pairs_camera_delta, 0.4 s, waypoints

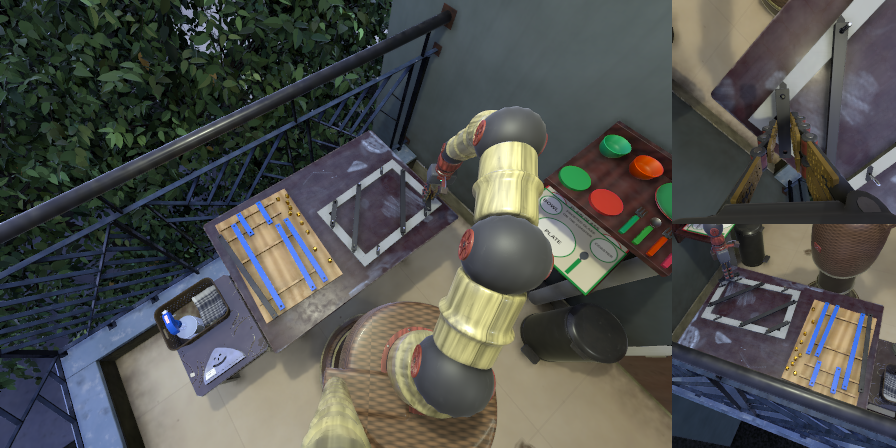R 382 -116 1154, 0 43 90, -99 -9 4, 20. Base. Camera 1683, 0 -43 -91

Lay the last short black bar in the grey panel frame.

position x=-1 y=+0 z=+1 rotation rx=+0.0 ry=+0.0 rz=+0.0 grip=-7 | base forward=+0 left=+0 turn_left=+0.0
